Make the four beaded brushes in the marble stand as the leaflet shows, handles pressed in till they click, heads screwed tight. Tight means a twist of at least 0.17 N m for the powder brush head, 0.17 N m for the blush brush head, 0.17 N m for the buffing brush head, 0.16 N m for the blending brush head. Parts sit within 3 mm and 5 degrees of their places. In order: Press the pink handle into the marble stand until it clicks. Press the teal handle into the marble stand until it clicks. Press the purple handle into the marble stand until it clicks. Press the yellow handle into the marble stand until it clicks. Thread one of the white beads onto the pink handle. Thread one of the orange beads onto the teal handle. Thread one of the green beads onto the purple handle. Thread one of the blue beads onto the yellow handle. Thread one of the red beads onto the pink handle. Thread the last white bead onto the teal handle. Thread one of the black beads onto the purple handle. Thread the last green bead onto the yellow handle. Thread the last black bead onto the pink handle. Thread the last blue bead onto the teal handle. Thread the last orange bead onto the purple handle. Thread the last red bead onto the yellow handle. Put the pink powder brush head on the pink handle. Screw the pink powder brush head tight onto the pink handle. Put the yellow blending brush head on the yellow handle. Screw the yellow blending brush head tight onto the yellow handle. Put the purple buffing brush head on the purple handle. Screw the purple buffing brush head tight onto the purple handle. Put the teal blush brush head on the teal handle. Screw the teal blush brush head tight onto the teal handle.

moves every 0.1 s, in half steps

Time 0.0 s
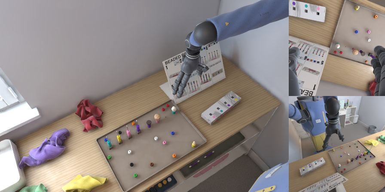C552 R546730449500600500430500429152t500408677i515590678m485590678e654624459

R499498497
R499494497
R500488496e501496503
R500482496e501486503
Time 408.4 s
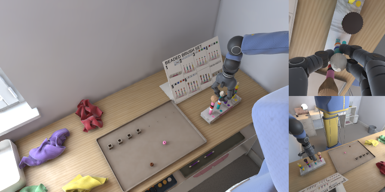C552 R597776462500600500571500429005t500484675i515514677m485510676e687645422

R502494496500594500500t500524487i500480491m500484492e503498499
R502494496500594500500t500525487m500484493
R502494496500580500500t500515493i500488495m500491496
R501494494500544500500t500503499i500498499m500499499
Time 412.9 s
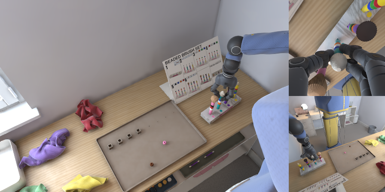C552 R597776462500600500592500460005t500485676i515514678m485510676e687645423

R501494498500594500500
R502494496500596500500e500500500
R502494496500596500500t500520491i500483493m500490496
R502494496500594500500t500518491i500484493m500491496
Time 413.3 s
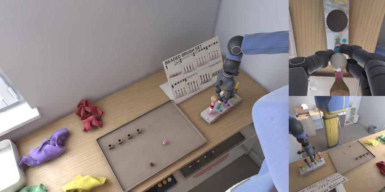C552 R597776462500600500543500410005t500484676i515514678m485510676e688645422

R503494495500566500500t500508496i500493497m500496498
R500494496500528500500t500500499i500501500m500501500
Rt500499500i500502500m500502500
R500494496500498500500t500498500i500503500m500503500
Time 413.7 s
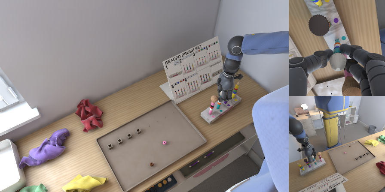C552 R597776462500600500515500401009t500482676i515515678m485511676e688645422

R500494496500470500500t500497500i500504500m500504500
R500496496500432500500t500496500i500505500m500508501
R499498497500412500500t500496500m500508501e496496505
R497498496502406501500t500498500
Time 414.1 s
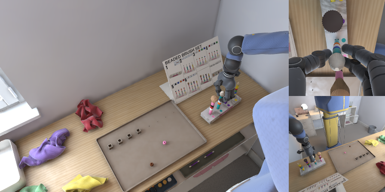C552 R598776461500600499554499416019t500477676i515520678m485518677e688645422

R496494498502404501500t500504500i500496500m500497501
R500496496503406499500m500497501
R500496496502410501500t500504500m500496500
R500496496500438500500t500504500i500495500m500495500
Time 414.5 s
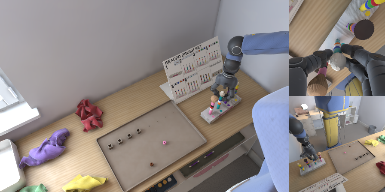C552 R597776461500600500596500472014t500481676i515517678m485517678e688645422

Rt500504500m500496500
R499498497t500503499i500498499m500498499
R499498497500502500500t500512494i500491496m500492496
R499498497500532500500t500521490i500484493m500485493e496494505
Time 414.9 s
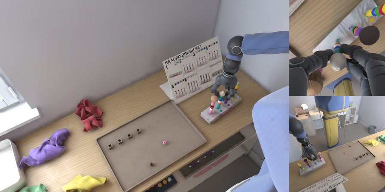C552 R597776461500600500598500482008t500483676i515515678m485513677e688645422

R499496497500570500500t500522489i500483492m500485493
R501494498500590500500t500524488i500481491m500485493
R502494496500596500500t500525486i500480490m500484492
R502494496500596500500t500526486i500479490m500483492
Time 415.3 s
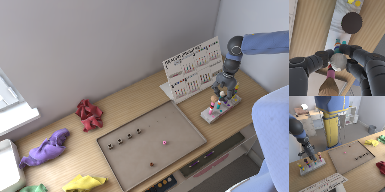C552 R597776462500600500570500428005t500485675i515513677m485511676e688645422

R502494496500594500500i500478490
R502494496500590500500t500522489i500482492m500486494
R500494496500558500500t500509497i500493498m500495498
R500494496500522500500t500499500i500501500m500501500
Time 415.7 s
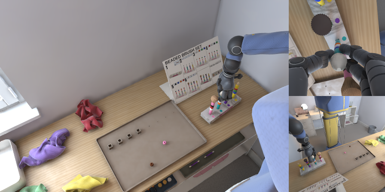C552 R597776462500600501516501401005t500484675i515514677m485511676e688646422

Rt500498500i500502500m500502500
R501496494500494500500t500498500i500503500m500503500
R500496496500462500500t500498499i500503500m500503500e496492505
R499496497500426500500i500503500m500503500
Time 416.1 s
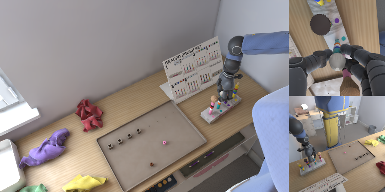C552 R598776462500600500526500403013t500480676i515517677m485514676e688645422

R497496496500408500500
R498498495500406500500i500502500m500504500
R497496496500406500500t500502502i500497501m500499502
R499496497502406501500t500497502m500499502
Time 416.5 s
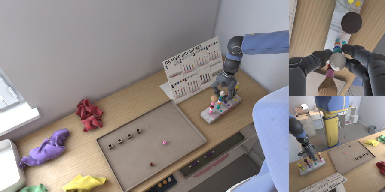C552 R597776461500600500582500443015t500480676i515518678m485517677e687645423

R500496496502412501500m500498501
R500496496500446500500t500504499i500498499
R499498497500482500500t500515495i500491497m500492497
R499498497t500525489i500483492m500484492
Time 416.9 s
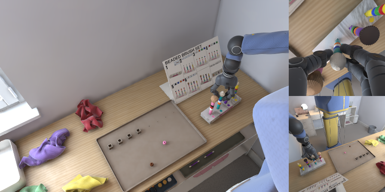C552 R597776461500600500598500482009t500483676i515515678m485514678e688645422

R500496496500508500500t500524488i500480491m500482492
R502496496500540500500t500518491i500485493m500488495
R501496498500576500500t500519491i500484493m500488495e499496502
R501494498500592500500t500521490i500483493m500487495
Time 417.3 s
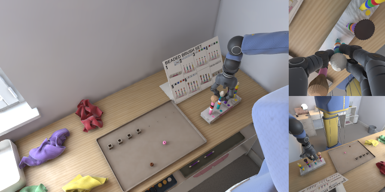C552 R597776462500600500589500455005t500485675i515514677m485511676e687645423

R502494496500596500500t500524488i500480491m500484493
R502496496500596500500t500527486i500477490m500481492
R502496496500596500500i500478490m500482492
R503494495498586499500t500519491i500485494m500488495
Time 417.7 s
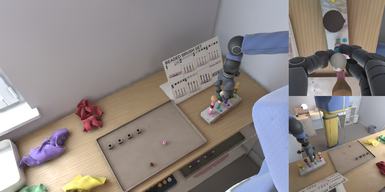C552 R597776462500600500537500407004t500485675i515513677m485510676e688645422

R500494496498550499500t500506498i500496499m500497499
R500496496500516500500t500499500i500501500m500501500
Rt500498500i500502500m500503500
R500496496500490500500t500497499i500504499m500504499
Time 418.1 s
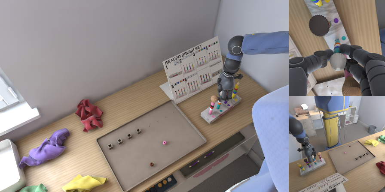C552 R598776462500600500515500401009t500482676i515514677m485511677e688645422

R500496496500456500500m500504500
R497496496500422500500i500503500m500503500e498492504
R497496496500406500500t500499500
R497496496502406501500
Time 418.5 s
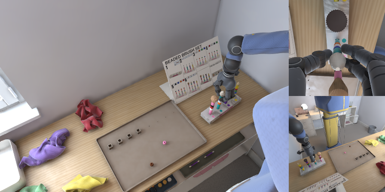C552 R597776462500600500560500420015t500480675i515518677m485515676e687644423

R500498496502404501500t500501502i500498501m500499502
R500496496502406501500
R499496497501418498500t500503501i500497501m500498501
R499496497501454498500t500505500i500496500m500498500
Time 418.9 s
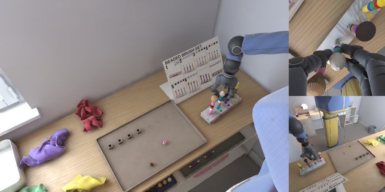C552 R597776461500600500597500476012t500481677i515516678m485515678e687645423

Rt500509497i500494498m500494498
Rt500519491i500486494m500485494
Rt500525487i500481491m500479491
R500496496t500521490i500484493m500484493
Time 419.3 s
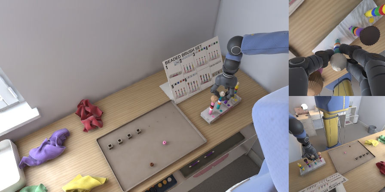C552 R597776462500600500598500482006t500484676i515513677m485512677e687645423

hold
R500494496500512500500t500519491i500486494m500486494
R499496497500548500500
R501496498500580500500t500518492i500487495m500487495e502494501
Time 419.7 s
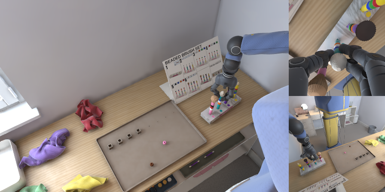C552 R597776462500600500591500459005t500484676i515513677m485511677e687645423

R501494498499592502500
R501494498500596500500
R502496496500596500500t500517492
R502496496500594500500i500488496m500488495
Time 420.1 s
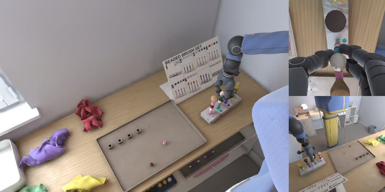C552 R597776462500600500541500409005t500484676i515513677m485511677e688645422

R502494496500580500500t500510496i500493497m500493497
R500494496500542500500t500502500i500499500m500499500
Rt500499500i500501500m500501500
Rt500498500i500503500m500503500
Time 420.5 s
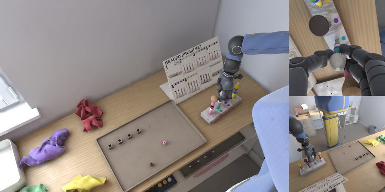C552 R598776462500600500515500401009t500481677i515514678m485512678e688645422

R500496496500484500500t500497499i500504499m500504499
R500496496500448500500t500496499i500506500m500508500
R497496496500418500500t500496499i500506500m500508500e496496505
R497496496500408500500t500497500i500504501m500505501
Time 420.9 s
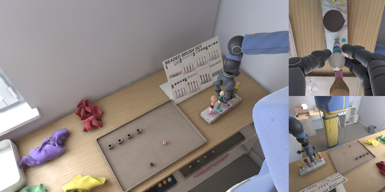C552 R597776462500600500556500417020t500477676i515520677m485520677e688645422

R497496496502406501500t500500501i500500501m500500501
R500498496502406501500t500509501i500496501m500496501
R499496497502406501500t500506500i500495500m500495500
R499496497501424498500t500506500i500494500m500494500
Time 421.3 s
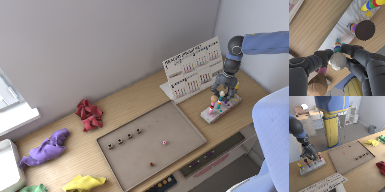C552 R597776461500600500596500473012t500482677i515517678m485516678e688645422

R500498496501462498500t500504498i500496498m500496498
Rt500516493i500489495m500489495
Rt500525487i500482491m500483491
R502496496500520500500i500482492m500484493e499494502
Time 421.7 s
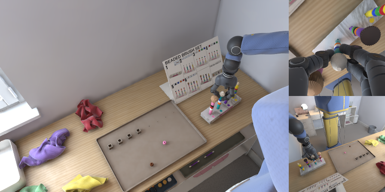C552 R597776461500600500598500481005t500485675i515514677m485512676e687645423

R502494496500556500500t500525487i500480492m500483493
R502494496500584500500t500527486i500479491m500483493
R502494496500596500500
R502494496500598500500t500525486i500481491m500485493
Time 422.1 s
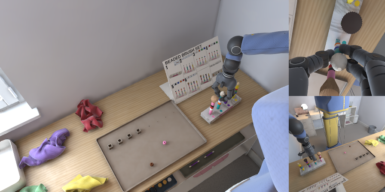C552 R597776462500600500569500428004t500485675i515513677m485511676e687645423

R502494496500596500500t500524488i500482492m500486494
R502494496499598502500
R502494496499576502500t500512494i500491496m500493497e500498500
R501494494500536500500t500500499i500499500m500499500
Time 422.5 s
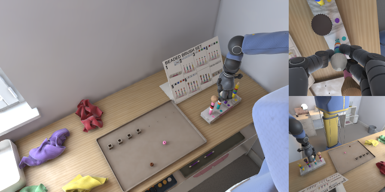C552 R598776462500600500516500401006t500484676i515513677m485511676e688645422

Rt500499500i500501500m500501500
Rt500499500i500503500m500503500
R500496496500478500500t500498500i500505500m500505500
R500496496500440500500t500498499
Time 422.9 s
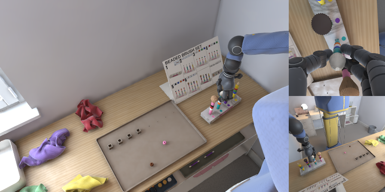C552 R598776462500600500528500404013t500480676i515517677m485514676e688645422

R499496497500416500500i500503500
R497496496500408500500
R497496496500406500500t500501501i500499501m500500502
R497496496502404501500t500502501i500497501m500499502e496498503
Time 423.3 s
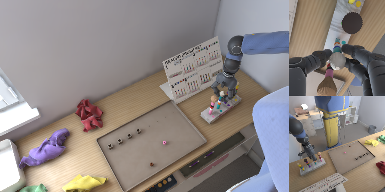C552 R597776461500600499583500445015t500480676i515518678m485516678e688645422

R497496496502406501500t500503501m500497501
R500496496503432499500t500504500i500495500
R500498496501470498500t500501500i500499500m500499500
R499496497500494500500t500511495i500491496m500491496
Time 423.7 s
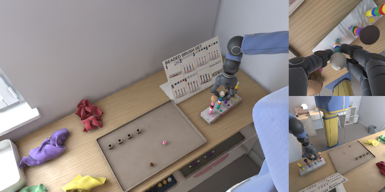C552 R597776461500600500598500482010t500482677i515516679m485514678e687645423

Rt500521489i500483492m500483492
R501496498500526500500t500521490
R501496498500564500500i500483493m500487495
R501494498500588500500t500524488i500480491m500485493e499496502
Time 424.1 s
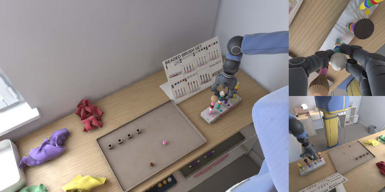C552 R597776462500600500588500453005t500484675i515514677m485509676e687645423

R502494496500596500500t500526486i500478490m500483492
R501494498500594500500t500526487i500479491
R504494497500594500500t500525487m500484493
R502494496500594500500t500522489i500482492m500487494
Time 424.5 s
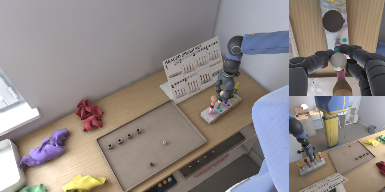C552 R597776462500600500535500406004t500485675i515514677m485509676e688645422

R503494495500568500500t500510496i500492497m500494498
Rt500499500i500501500m500501500
R500496496500504500500t500499500i500502500m500502500
R500496496500498500500t500498500i500503500m500503500
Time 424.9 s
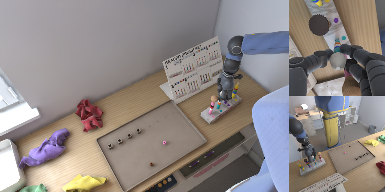C552 R597776462500600500515500401008t500482676i515516677m485510676e688645422

R500496496500470500500t500497500i500504500m500504500
R500496496500432500500t500498499m500504500
R500496496500410500500m500503500e499496502
R500498496500406500500
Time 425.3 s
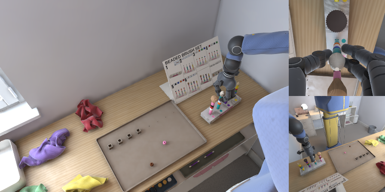C552 R598776462500600500562500421015t500479675i515519678m485514676e688645422

R497496496502404501500t500497502i500496501m500499502
R497496496502406501500t500497502
R498496495500408500500i500496500
R500498496500438500500t500506498i500496498m500497498
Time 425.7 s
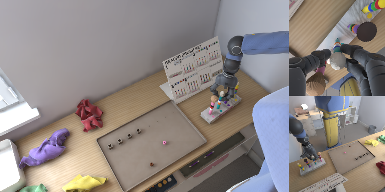C552 R597776461500600500598500478016t500477677i515516679m485513678e688645422

Rt500517494i500489495m500490495
Rt500526488i500481491m500482491
Rt500525487i500478490m500481491
R499494497t500518491i500482492m500488495
Rt500517492i500483493m500490496
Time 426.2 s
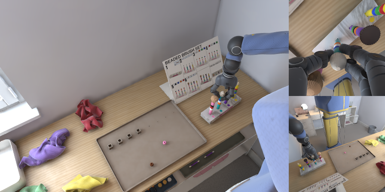C552 R597776461500600500598500482004t500484675i515514677m485508676e688645422

Rt500518492m500490496
Ri500482493m500489496
Rt500519491i500481492m500488495
R499492497t500520491
Rt500521490i500480491m500487494
Rt500523489i500479491m500486494
Rt500525487i500477489m500484492
Ri500476489
R498492499500514500500e496494505
R500492500500552500500t500524488m500484493e496494503
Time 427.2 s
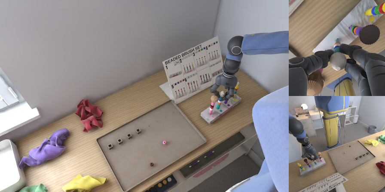C552 R597776461500600499597500478004t500484675i515514677m485507676e687645423

R500492500500582500500
R501492498500594500500
R503492499500596500500t500523489i500478490m500487494
R503492499500594500500t500522489m500488494
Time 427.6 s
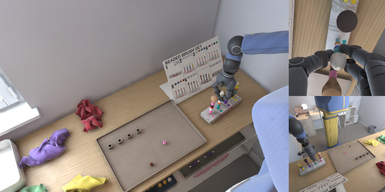C552 R597776462500600500563500422003t500484675i515514677m485506676e688645422

R501492498500594500500t500521490i500479491m500489495
R502492496500576500500t500512495i500488495m500494497
R502492496500538500500t500501500i500499500m500499500
Rt500499500i500501500m500501500
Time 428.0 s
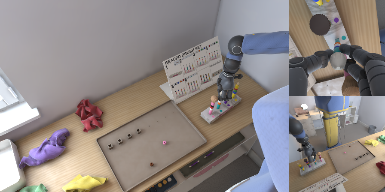C552 R597776462500600500515500401005t500483676i515514678m485507676e688646422

Rt500498500i500502500m500502500
R500496496501482498500t500497499i500503499m500503499
R500496496501444498500t500497499i500504499m500504499e496496505
R500496496500414500500m500504500
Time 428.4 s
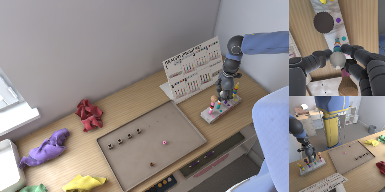C552 R597776462500600500534500406011t500480675i515518677m485509676e688645422

R499496497500406500500t500501500m500504500
R500498496500404500500t500499502i500499501m500504503
R499498497502406501500t500507502i500497501m500505503e499494502
R499496497502406501500t500503501i500496501m500504502
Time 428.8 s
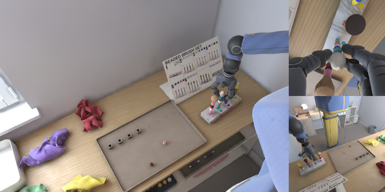C552 R597776462500600500587500451014t500480677i515518678m485515678e687644423

R497494496502428501500t500505500i500495500m500502500
R498496495500466500500t500504497i500497498m500495498
R500496496t500513494i500491496m500487496
Rt500518491i500486494m500483494
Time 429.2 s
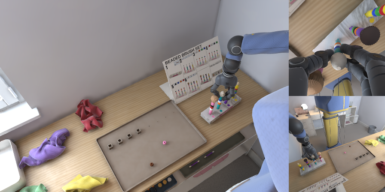C552 R597776461500600500598500483008t500484676i515515678m485513677e687644423

R501496498500522500500m500488495
R501494498500560500500
R501494498500586500500t500516493i500489495m500490496
R501494498500596500500t500518492i500487494m500489495
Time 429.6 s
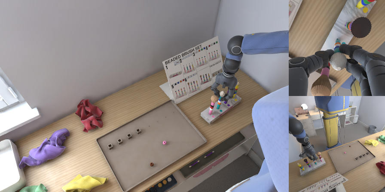C552 R597776462500600500585500447006t500485676i515514677m485511677e688645422

R502494496500596500500t500520490i500485493m500487494
R502494496500594500500t500522489i500484493m500485493e499496502
R502494496500594500500t500521490
R500494496500570500500t500510496i500493497m500493497
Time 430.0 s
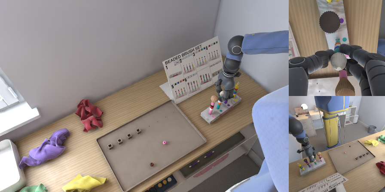C552 R597776462500600500528500404005t500485675i515514677m485511677e688645422

R501494494498532499500t500499500i500501500m500501500
Rt500498500i500502500m500502500
R500496496500498500500t500498500i500503500m500503500
R500496496500472500500t500498499i500504500m500504500
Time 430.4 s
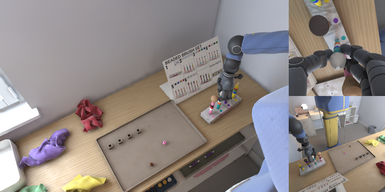C552 R598776462500600500514500401010t500481676i515515677m485512677e688645422

R499496497500434500500t500498499m500504500
R497496496502412501500
R497496496502406501500t500499500m500502500
R498496495500404500500t500501501i500498501m500498501
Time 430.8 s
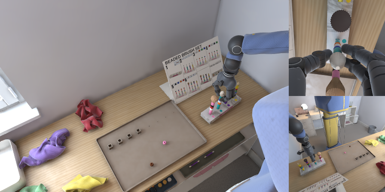C552 R597776462500600500560500420016t500479675i515518677m485516677e688645422

R498498495501404498500t500502501i500497501e496496505
R497498496502408501500t500503501i500496501
R499496497502436501500t500504500i500496500m500498500
R502496496500474500500t500504500i500499499
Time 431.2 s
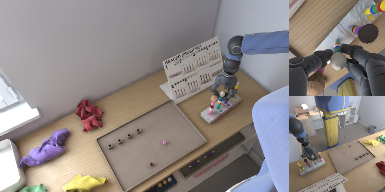C552 R597776461500600500598500480011t500482676i515516679m485514678e688644422

Rt500506497i500494497m500495498
Rt500515493i500486494m500488495
R499496497500528500500t500521489i500482492m500483492
R499496497500568500500t500521490i500482493
